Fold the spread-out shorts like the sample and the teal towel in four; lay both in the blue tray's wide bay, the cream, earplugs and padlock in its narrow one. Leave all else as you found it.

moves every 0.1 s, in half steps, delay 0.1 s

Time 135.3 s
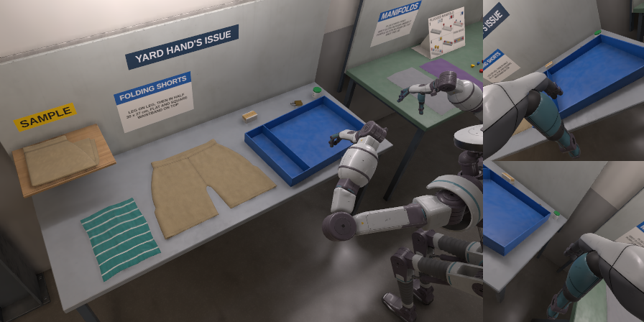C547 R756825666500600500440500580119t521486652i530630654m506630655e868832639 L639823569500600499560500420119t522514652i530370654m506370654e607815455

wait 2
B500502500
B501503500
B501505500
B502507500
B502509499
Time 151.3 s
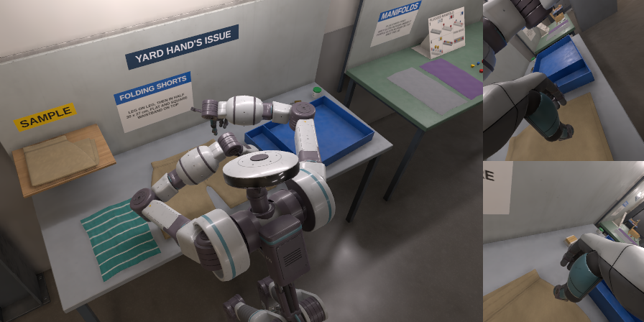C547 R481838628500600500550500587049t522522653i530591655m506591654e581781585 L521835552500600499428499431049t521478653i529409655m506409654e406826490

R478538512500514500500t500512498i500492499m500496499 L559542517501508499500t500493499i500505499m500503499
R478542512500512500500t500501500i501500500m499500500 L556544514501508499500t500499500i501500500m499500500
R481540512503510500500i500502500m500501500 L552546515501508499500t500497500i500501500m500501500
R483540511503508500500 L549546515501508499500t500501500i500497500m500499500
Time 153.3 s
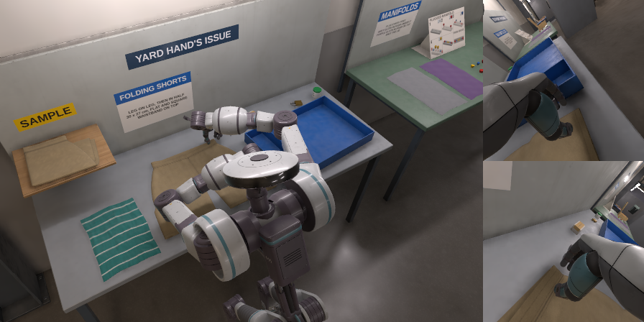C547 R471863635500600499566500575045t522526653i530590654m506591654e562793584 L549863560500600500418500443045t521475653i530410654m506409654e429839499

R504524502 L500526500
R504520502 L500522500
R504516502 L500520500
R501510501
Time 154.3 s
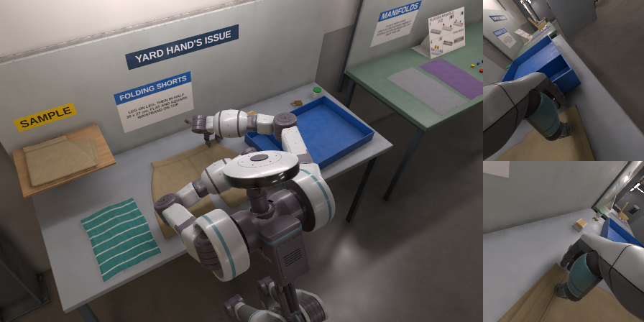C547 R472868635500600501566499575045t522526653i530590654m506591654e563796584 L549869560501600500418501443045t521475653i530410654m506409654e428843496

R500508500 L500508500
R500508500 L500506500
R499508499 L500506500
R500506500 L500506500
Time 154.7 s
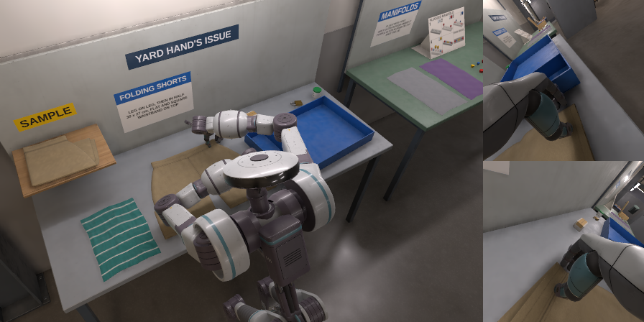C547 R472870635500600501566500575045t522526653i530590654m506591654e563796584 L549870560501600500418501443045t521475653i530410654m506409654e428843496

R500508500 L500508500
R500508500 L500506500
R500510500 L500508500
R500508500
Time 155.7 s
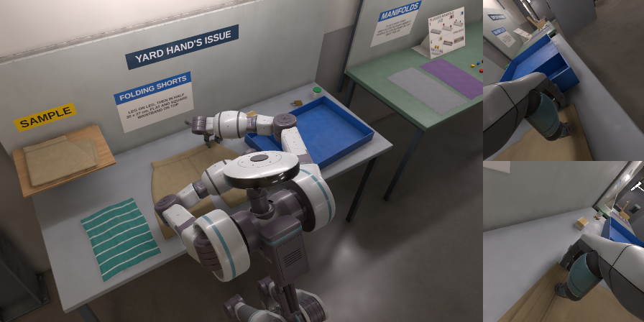C547 R472870635499600500566500575039t521529653i530588654m506589654e562797584 L549871560500600500418500443041t521473653i530412654m506411654e428844496

Rt503527491i500483495m500490497 L497506500t501488498i500507499m500504499
R497504500t502516495i500489497m500492499 Lt500500501i500502500m500502500
R497504500t501505499i500494499 L497506500t500499501i500502501m500504501
R497506500t500502501i500496500m500498501 Lt501496500i500503500m500502500
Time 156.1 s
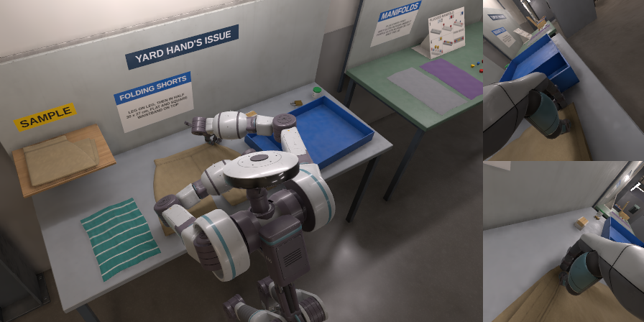C547 R472871635500600501566500575002t523553647i530573651m506578651e562797584 L548871560500600500418500443028t521465652i530418654m506414654e428844495

Rt500499501i500497500 L497506500t503482495i500513497m500507498
R497508500t500497502i500498500m500499501 L496506498t504469490i500522493m501511496
Rt500495503i500500501 Lt504473490m501510497
R496508498 L497504500t502483494i500512496m500508498
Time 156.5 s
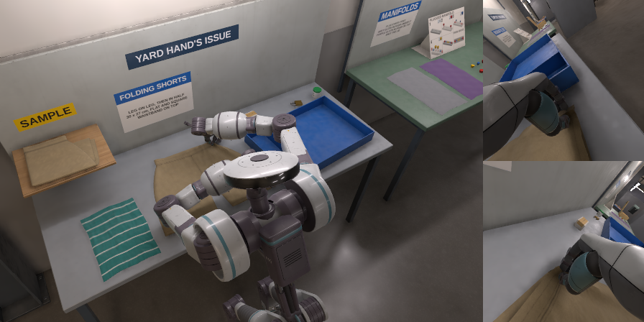C547 R471871634500600501566499575003t523552648i530573652m506577653e562797584 L548872559500600500418500443005t522451649i530428651m506421652e428844495

Rt500498501i500498500m500498500 L497504500i500512496m500505499
R497508497t500500501i500497499m500497499 Lt502485495i499513496m500504500
Rt500504499i500494499m500495499 L497506500t502484494i499514495m500504499
R497508497t501507498i500492498m500495499 Li499515495m500505499
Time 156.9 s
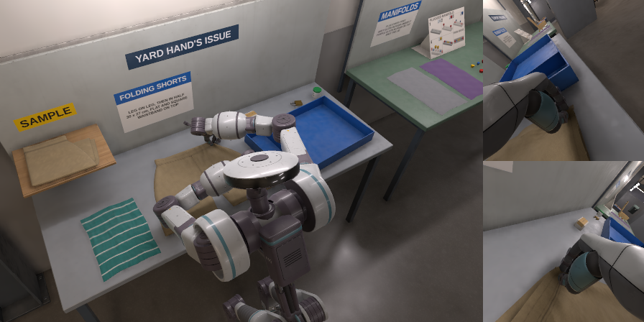C547 R471871634500600501566499575003t523551650i530573653m506576653e561797584 L547872559501600500418501443000t522447648i530429652m506428651e427844494

Rt502516494i500486496m501492498 L496508498
R496510498t502519492i500484494m501492497 Lt503484493i500517494m500505499
Rt502521491i499483493m501492497 L496506498t503481492i500518493m500505498
R496508498t502522491i499482493m500492497 Lm500505498
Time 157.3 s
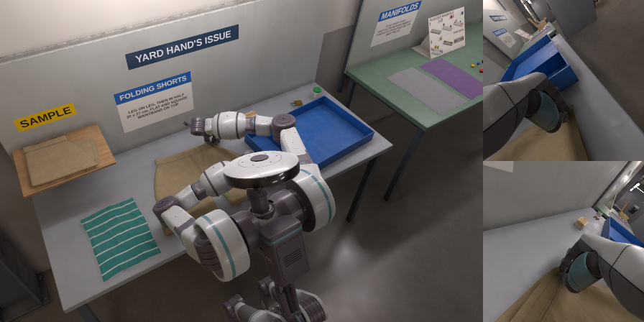C547 R471871634500600501566499575000t523552650i530572653m506572653e561797583 L547872559501600500418501443000t522447649i530429653m506430652e427845494

Rt502522490 L494508500t503480492i499518493m500506498
R496508498t503523490i500481493m500492497
Ri500480493 L496508498t503480491i498519493
R496508498i500480492 L496508498t503479491m501507498
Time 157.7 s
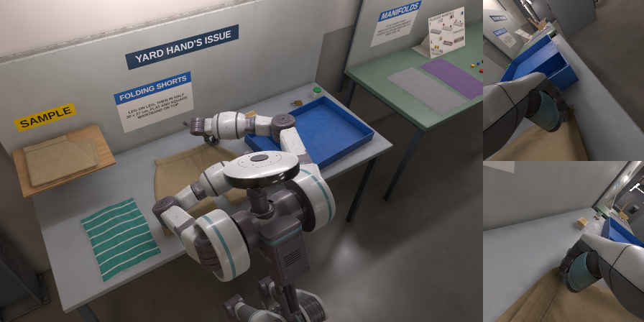C547 R470871634500600501566499575000t522552650i529572654m506571653e561797583 L547872559501600500418501443000t522446649i531430653m506430652e426845494

Rt503524489m500491496
Ri499479491 L496508501t504478491i500520492
R497510500 Li500521492m500507497
L499508501t504477490
R497508500 Lm500508496
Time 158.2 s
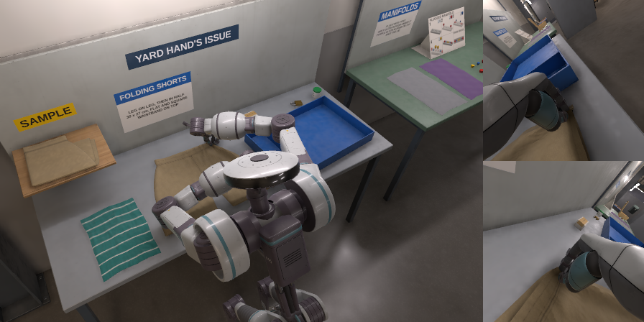C547 R470871633500600501566499575000t522552650i530572654m505569653e560797583 L546871558501600500418501443000t521447650i529430654m506431653e426845493

L499508501t505476489i500522491
hold
hold
Lt504475489m501508497
hold
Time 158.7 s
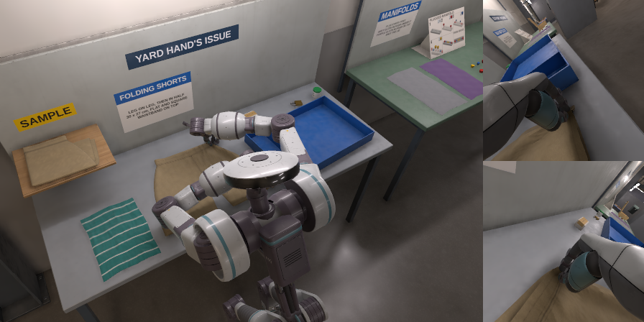C547 R470871633500600501566499575000t522552650i530572654m505569653e560797583 L546871558501600500418501443000t521447650i532432654m506432653e426844494

hold
R497496500497500500500 L497486500500500503500m501509496
R496484498 L494466497498500504500
R493472498497500500500 L490448495
R490466495t503525489m501493497 L486442491
R488462492 L481438488
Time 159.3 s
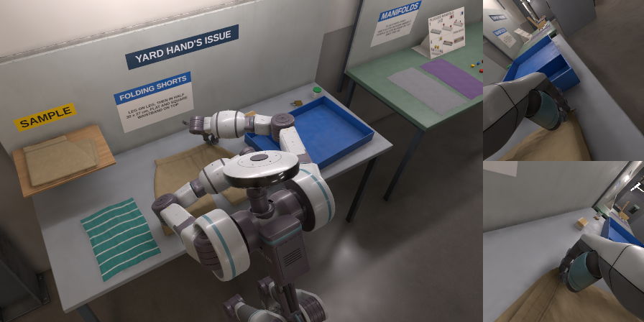C547 R469869633500600500566500575000t522553650i530572654m505567652e560796584 L545866558499600500418499443000t521447651i532432654m506432653e426841496

R482462489 L472436485
R478464488i499478491 L465438480
R474466486 L460436477
R472466485 L453438473i496521491e458464490
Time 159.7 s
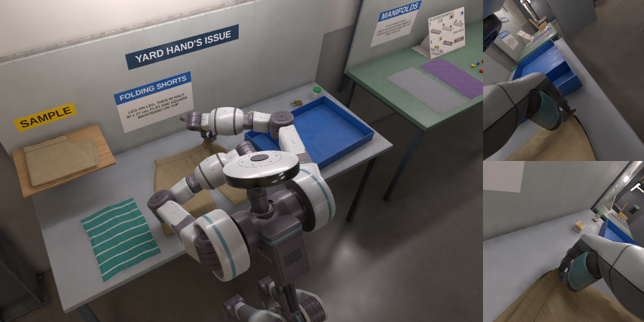C547 R466861631500600499566500575000t522553650i530572654m506568652e558793584 L540853555499600500418500443000t521447651i532432654m506432653e421836496

R470466482m501493497e472470499 L447442470e453464484
R467468482e470458497 L443444468t505475489
R465472480e465450497 L442448466t508474489
R465472480e463450496 L439450466i504523490
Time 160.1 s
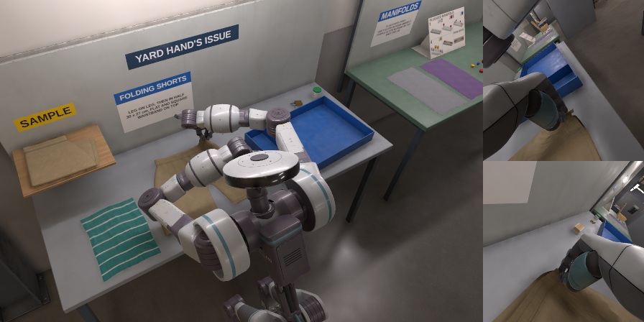C547 R460854628500600500566500575000t522553651i529572654m506567653e553787583 L530841549499600500418500443000t517447650i525431655m506432654e412829493

R465474480t503525489e465460494 L442454466m501510495
R467472482e466462493 L442452466
R467474482e465462491 L445454467t508473488
R467472482e465466491 L443452468
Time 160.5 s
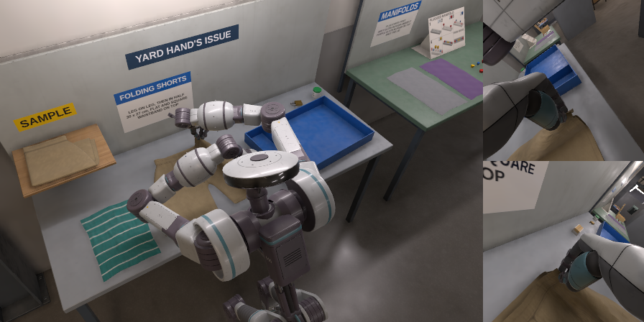C547 R453849624500600499566500575000t522553651i529572654m506567653e546779582 L518832542499600500418500443000t517447651i525431655m506432654e403824487

R467474479t503525488e466466490 L442452466
R467476479e467458487 L441456465499500499500
R465476480 L438458465500500497500
R464480479 L436464463503500494500
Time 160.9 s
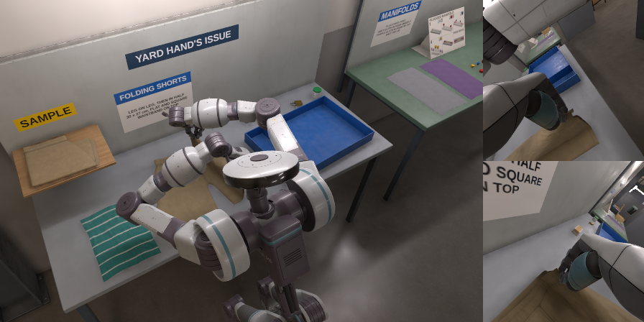C547 R447844620500600499566500575000t522553651i529572654m506567653e539771580 L507822536500600500418500443000t517447651i525431655m506432654e394820480

R464486479 L434472463503500494500
R463488480 L434482463502500493500
R463494480e461484484 L434488463502500493500
R464500479e458474481 L436496463505500493500
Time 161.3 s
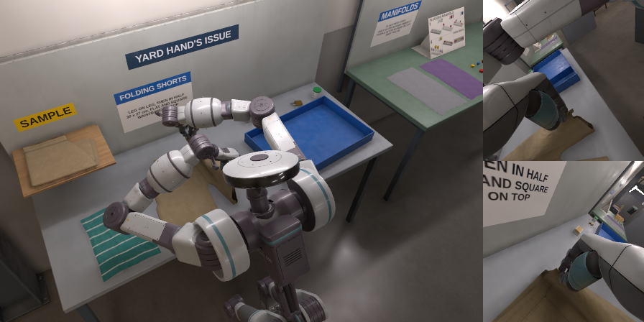C547 R439840616500600499566501575000t522553651i529572654m506567653e532768578 L494816528504600503418505443000t517447651i525431655m506432654e384818465

R465500480e462482483 L438502465503500494500
R470504482e468494486 L443510468503500494500
R472508485e474508489 L449516471503500494500
R475510488e476506489 L453518475503500494500
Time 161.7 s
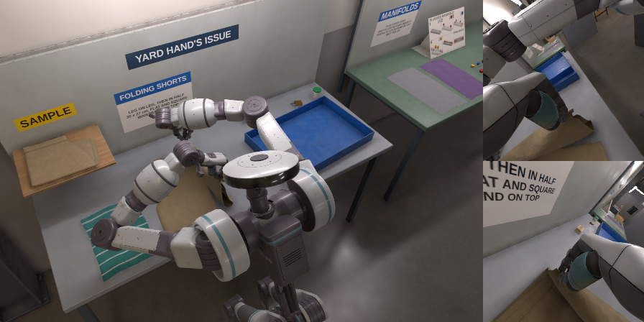C547 R432841612500600499566500575000t522553651i529572654m506567653e525765574 L482816521508599506418510443000t517447651i525431655m506432654e377821447

R476512486 L456520476502500496500
R481512488 L461520479502500496500
R484512488 L468520480
L482512489500500497500
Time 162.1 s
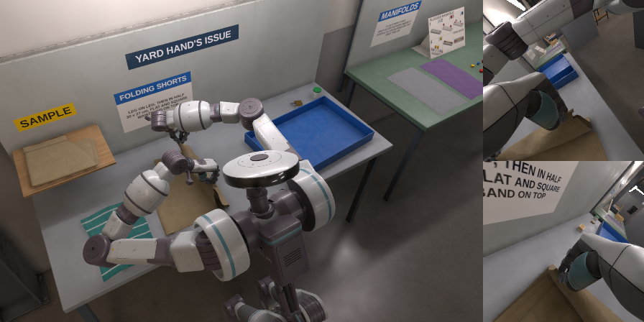C547 R428843609500600499566501575000t522553651i529572654m506567653e520767572 L473820516512599508419514443000t517447651i525431655m506432654e373823431

R496502498 L493506495
hold
hold
hold
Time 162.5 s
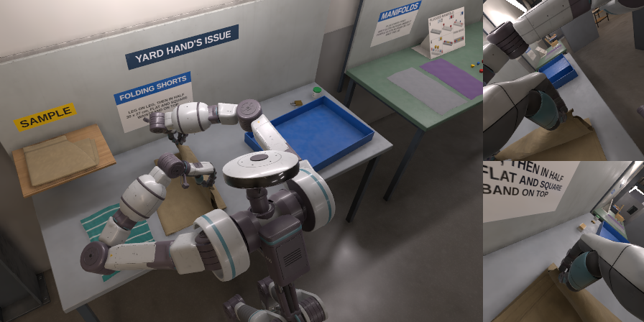C547 R426844608500600499566500575000t522553651i529572654m506567653e519767572 L471822515513599508419515443000t517447651i525431655m506432654e373824425

hold
hold
hold
hold
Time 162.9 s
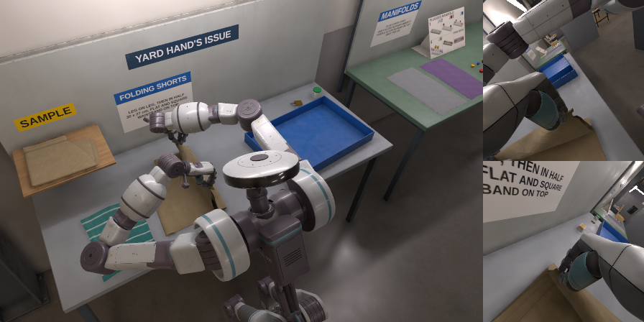C547 R426844608500600499566501575000t522553651i529572654m506567653e519768572 L471822515513599508419515443000t517447651i525431655m506432654e373824426

hold
hold
hold
R496504498 L489506494501500499500
R492508494 L478512488503500497500
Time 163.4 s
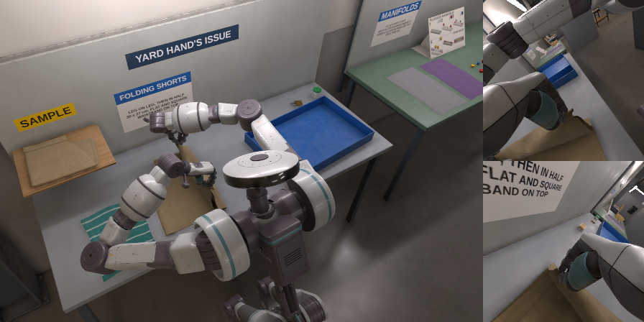C547 R426844608500600499566501575000t522553651i529572654m506567653e519768572 L471822515513599507419515443000t517447651i525431655m506432654e373824426

R488512492 L468520483503500494500
R485512489 L465522480503500494500
R483514491 L463526480505500493500
R483516491 L461528479505500493500
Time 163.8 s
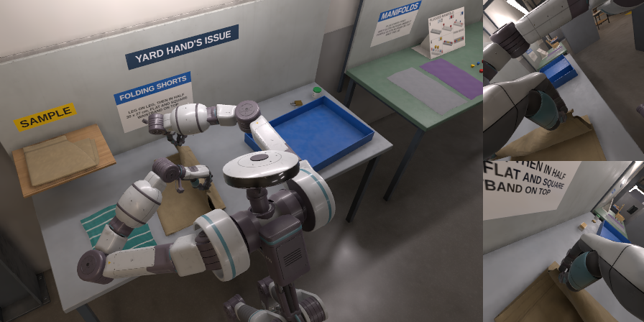C547 R424846607500600499566501575000t522553651i529572654m506567653e517769571 L466825512516598509419518444000t517447651i525431655m506432654e372824415

R483516491 L458534478505500493500
R483518491 L457536477505498493500
R482520489501500501500 L457538477505498493500
R481522488 L456540476505500493500
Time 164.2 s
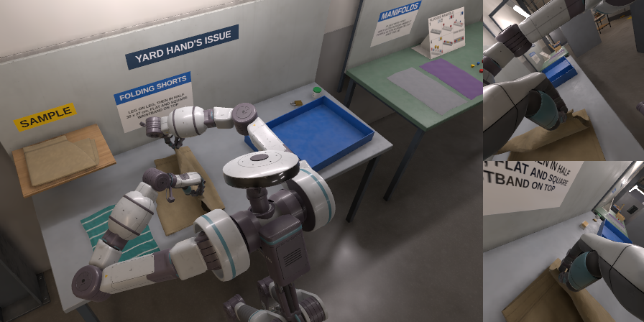C547 R421849605500600499566500575000t522553651i529572654m506567653e513771569 L458831508521597513421524444000t517447651i525431655m506432654e372823397

R481522491 L456542476505500493500e506472418
R481522491 L456546476503500492500e506468421
R481522491 L457548477503500492500
R482524489 L460550477505500493500
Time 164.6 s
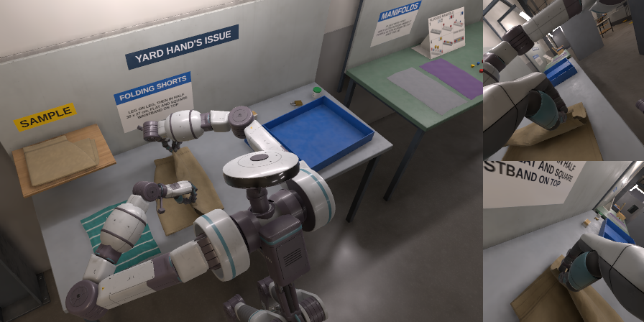C547 R417854603500600500566500575000t522553651i529572654m506567653e509774567 L450840503526595516422530445000t517447651i525431655m506432654e374818381

R483524494 L460550477503500494500
R483524491 L461550479503500494500
R485522492 L464550482503498494500
R485522492 L468550483503498494500
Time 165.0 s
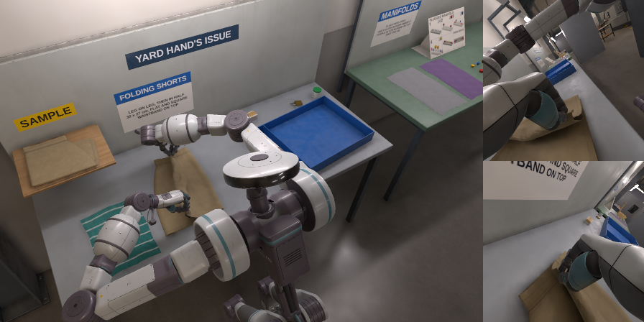C547 R414858602500600500566500575000t522553651i529572654m506567653e505778564 L442849498531593518424536446000t517447651i525431655m506432654e376814370

R486522494 L469548485504500496500
R486520494 L472544485504500496500
R489520494 L474542486503500497500
R490516495e490524493 L478540488500500497500e503496489
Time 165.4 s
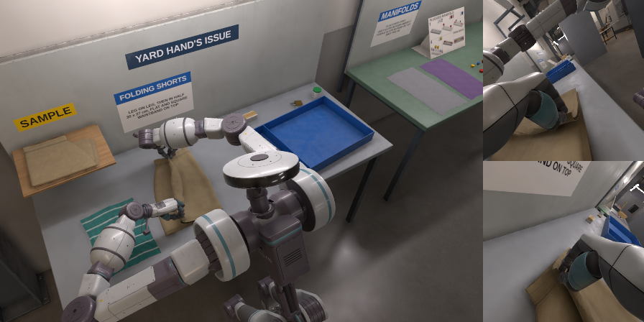C547 R411863600500600500566500575000t522553651i529572654m506567653e502781562 L437859495535591521425540447000t517447651i525431655m506432654e378812364

R492516497e493530493 L481536491500500497500e502502493
R492514497e495528494 L485530492500500497500e502500490
R494510497 L490518495501500499500
hold
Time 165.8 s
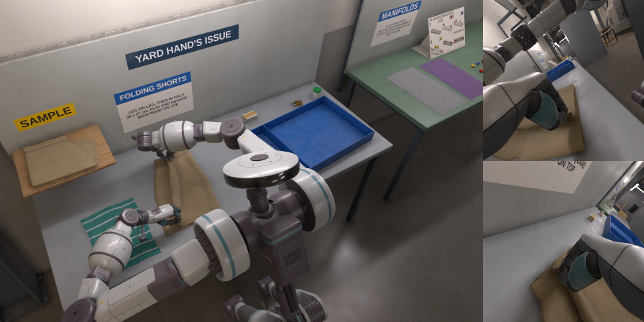C547 R409866599500600500566500575000t522553651i529572654m506567653e501786560 L433866493537590521426542447000t517447651i525431655m506432654e379812362

L500500500
hold
hold
R494500497 L499500499
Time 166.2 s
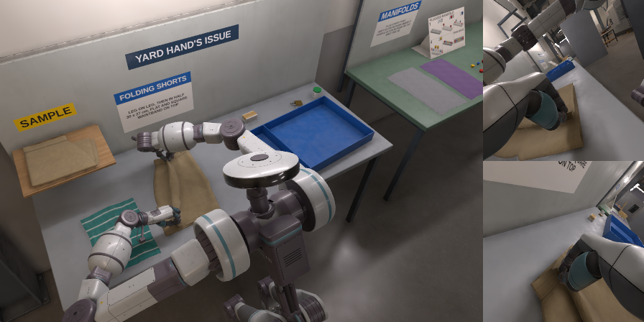C547 R409866599500600500566500575000t522553651i529572654m506567653e500786560 L432867493537590522426543448000t517447651i525431655m506432654e379812361

R489500494e488514492 L496500496499500501500
R486500491e486522491 L496500493
R486500491e486522491 L496500496497500503500
R485498492e485516489 L496500496
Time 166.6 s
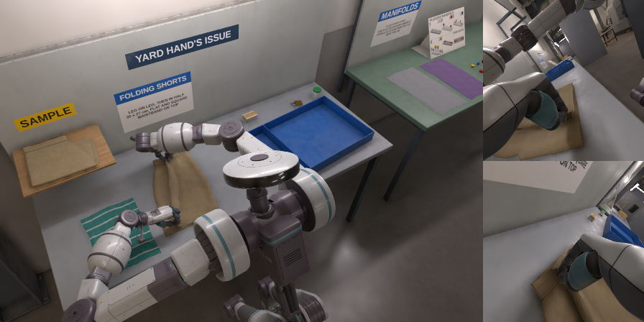C547 R407866598500600500566500575000t522553651i529572654m506567653e499788559 L432867492536591521426542447000t517447651i525431655m506432654e379811361

R485500492501500499500e486516485 L496498496498500504500
R486500491e486518485 L497500494
R486500491e488516487 L497500494
R490500495 L497500497499500501500
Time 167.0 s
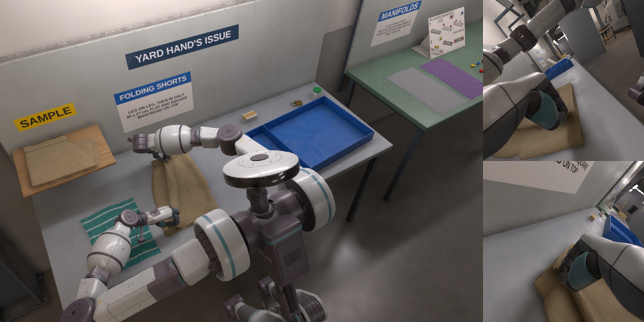C547 R404866597501600500566500575000t522553651i529572654m506567653e496792557 L431867492534592520425540447000t517447651i525431655m506432654e378809361

hold
hold
hold
R499498499499496501500 L497500500498500504500t508474488
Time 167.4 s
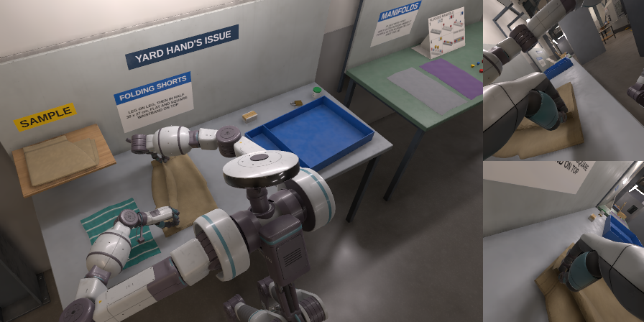C547 R403866596501600500566499575000t522553651i529572654m506567653e495793555 L431867491534592520425539447000t517447651i525431655m506432654e378808361

R496496496499492501500t502517493i500483494m500496498 L494498497497500508500t507481493i503518493m500507497
R493496495499490501500t501502499i501493498m500501500 L494498497495500510500t505498499i504506497m500500499
R493498495500490500500t500492502i501500500m499505501 L494498497493500510500t504506502i503500499m500498500
R494500497500490500500t499487502i501504500m500509501 L496500498493500510500t504512503i503495500m500494501
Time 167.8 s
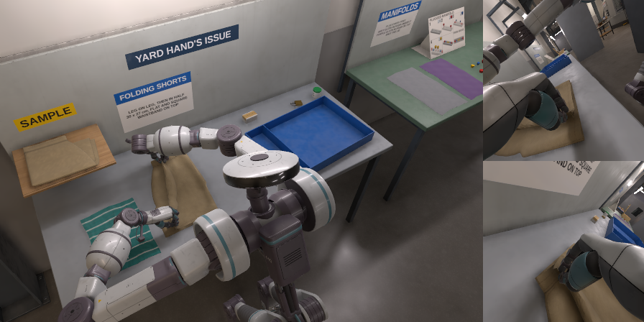C547 R402866595500600500562500578000t522552651i529572654m506568653e496792556 L430867491529594517423534446000t518448651i528431654m506431654e378807361

R494500497500490500500t499489502i500502500m500505501 L496498498495500510500t503510503i501496501m500497501
R496500498500492500500t499491501i500505500m500505501 L497498497495500510500t501509501i501493501m500495501
R496498498500492500500t500497500i500502500m500501500 L497498497495500510500t500502500i500498500m500499500
R494498497500490500500t500496500i500505500m500505500 L496498498493500510500t500503500i500496500m500496500
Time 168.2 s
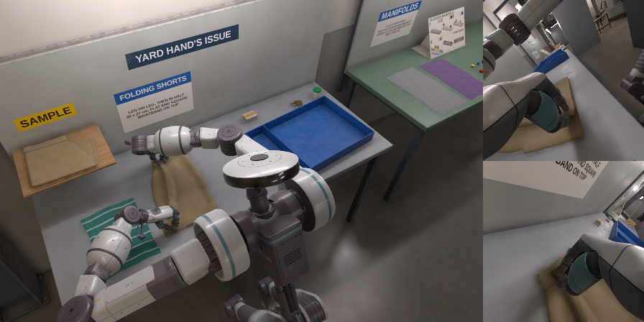C547 R401866595500600500557500582016t521539653i530575654m506576654e497792557 L429866490523596513421526445013t522459654i530426655m506426655e377806362

R494500497500490500500t500499500i500502500m500502500 L496500498493500510500t500499500i500499500m500499500
R494500497500490500500t500496500i500505500m500505500 L496500498495500510500t500503500i500496500m500496500
R494500497499490501500t500498500i500502500m500502500 L496500498495500510500t500501500i500499500m500499500
R494498497500490503500t500495500i500505500m500505500 L496498496495500510500t500504500i500496500m500496500
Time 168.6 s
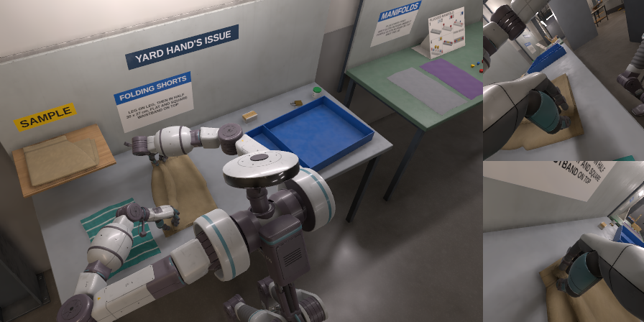C547 R400866594500600500551500586023t521536653i530580654m506580654e498791558 L427867490516598510420519444017t522461654i530423655m506423655e376806363

R494500497500490500500t501498500i500502500m500502500 L497498497494500508500t500501500i499500500m500499500
R494500497500490500500t501495500i500505500m500504500e504506504 L497498497494500508500t500504500i500497500m500496500
R493500495500492500500t500498500i500502500m500502500e506510503 L496500498493500510500t500501500i500499500m500499500
R494500497500492500500t500495500i500505500m500505500e506508503 L496500498494500511500t500504500i500496500m500496500
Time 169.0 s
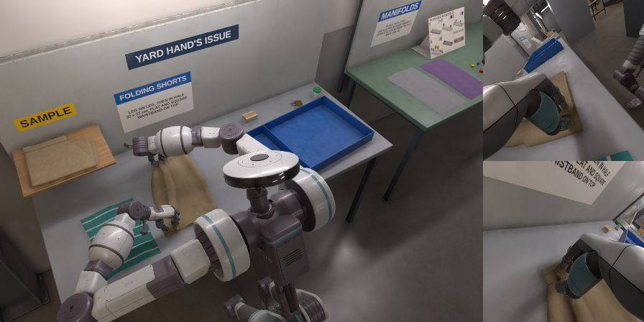C547 R399866593500600500545500589031t521532653i530584654m506584654e499791559 L426866489510599506419511443023t521464654i530421655m506420655e376807364

R494498497500490500500t500498500i500501500m500502500 L494498497495500510500t500501500i500499500m500500499
R493498495500488500500t500495500i500504500m500504500 L490498493495500507500t500504500i500496500m500497500
R492498491500484500500t500498500i500502500m500501500 L484498488t500501500i500499500m500499500
R490496493501482501500t500495500i500505500m500505500 L478498488498500504500t500504500i500496500m500496501
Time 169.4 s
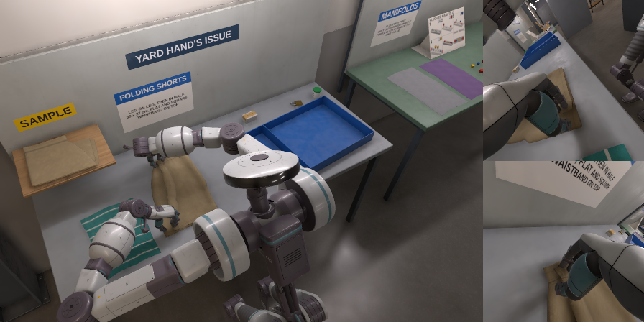C547 R398865592500600500538500592039t521528653i530587654m506588654e500791559 L425866488504600502418504443028t521466654i530417655m506418654e375807366

R490498493500482500500t500499500i500502500m500502500 L478498488t500501500i500499500m500499500
R490498493499484501500t500497500i500503500m500504500 L479498489t500504500i500497500m500496500
R491498490499484501500m500501500 L478498488499500501500t500501500i500500499m500499500
R492496491500482500500t500498500i500502500m500502500 L476498486497500503500t500504500i500497500m500496500
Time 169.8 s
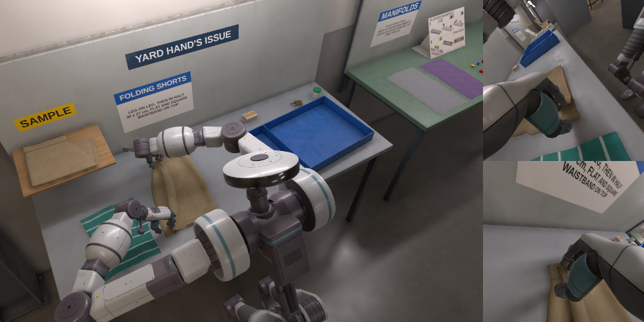C547 R396865591500600500527500596045t521526653i530591654m506591654e501790561 L420866485502600502418503443034t521469654i530415655m506415655e375802363

R491498490500482500500t500498500 L478498488t500501500i500499500m500499500
R490498493500484500500i500501500 L479498486498500504500t500504500i500496501m500497500
R492498491500484500500m500501500 L479498486t500506500i500494500m500494500
R498488491500486500500 L482490489i500494500
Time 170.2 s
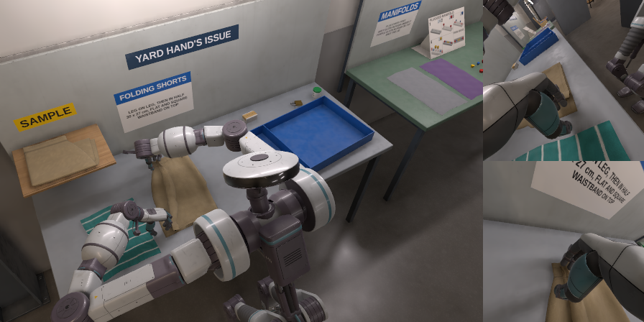C547 R394864589500600500515500599049t521524653i530592654m506593654e503789562 L416865482500600500418501443039t521472654i530412655m506412655e375798361

R503480492500488500500 L483480491
R507474490499490501500 L486474494
R509474492499490501500 L485474492
R509472492500490500500 L486476491
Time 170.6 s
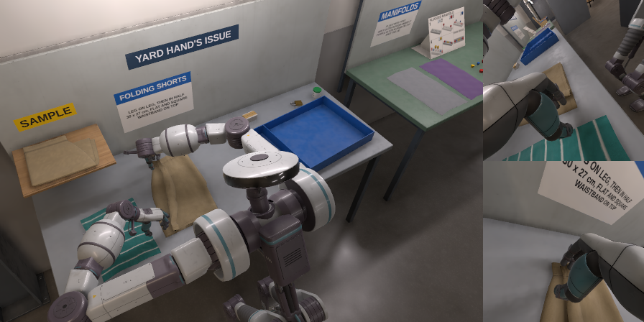C547 R394860587500600499507501600049t521523653i530593654m506593654e505787564 L412862481500600501418500443049t521477653i530407655m506407655e376792359

R507476490500492500500 L486478491
R505484493500494500500 L492484494
L496494498
hold
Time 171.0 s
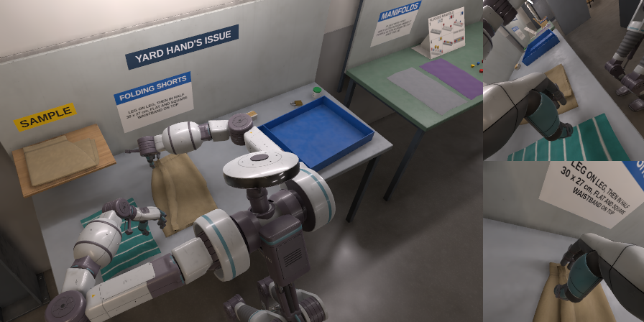C547 R396856586500600500502500600049t521523653i530593654m506593654e509784566 L410858479500600501418500443049t521477653i530407655m506407655e376786358

hold
hold
R516500494500494500500t500496500i500503500m500503500
R533500489500488500500t500498500i500502500m500502500
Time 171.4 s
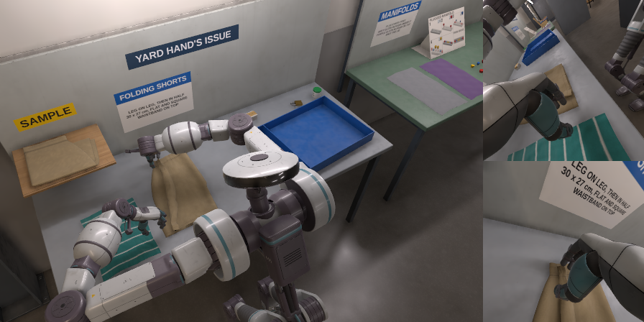C547 R396856586500600500502500600049t521523653i530593654m506593654e509784566 L410858479500600500418500443049t521477653i530407655m506407655e376787358

R544500486501484501500t500495500i500505500m500505500
R543500488501484501500t501499500i500502500m500501500
R540502487500484500500t501495500i500504500m500504500
R536504486499484499500t500499500i500501500m500501500
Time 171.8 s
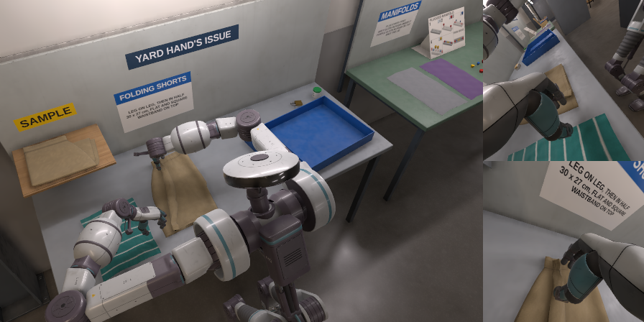C547 R404856583499600501491499600057t521520653i530597654m506597654e518782572 L410858479500600500418500443049t521477653i530407655m506407655e376786358

R534504487500484500500t500495500i500504500m500504500
R534504487500484500500t500499500i500501500m500501500
R534504487500484500500t500496500i500504500m500504500
R533504486500484500500t500499500i500501500m500501500
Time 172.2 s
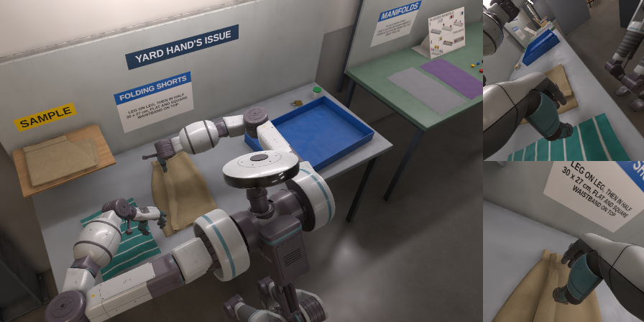C547 R411857580499600501480499598063t521516653i530600654m506600654e527782576 L410858479500600500418500443049t521477653i530407655m506407655e376786358

R532504487500486500500t500496500i500504500m500504500
R529504487500484500500t500499500i500501500m500501500
R527506488500484500500t500496500i500504500m500504500
R526506487500484500500t500499500i500501500m500501500
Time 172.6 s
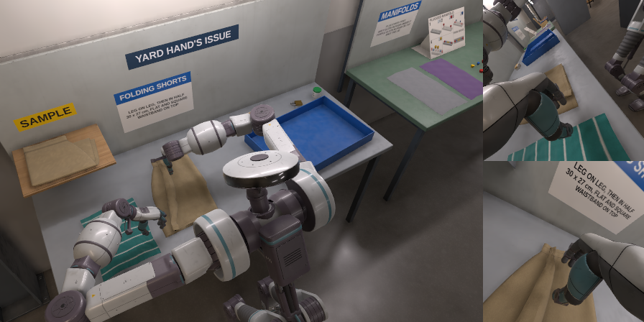C547 R417858578499600502469498595069t521513653i530602654m506603654e535781579 L410858479500600500418500443049t521477653i530407655m506407655e376786358

R523506487500484500500t500496500i500504500m500504500
R522506485500486500500t500499500i500501500m500501500
R522510485500490500500t500496500i500504500m500504500
R522514485t500499500i500501500m500501500
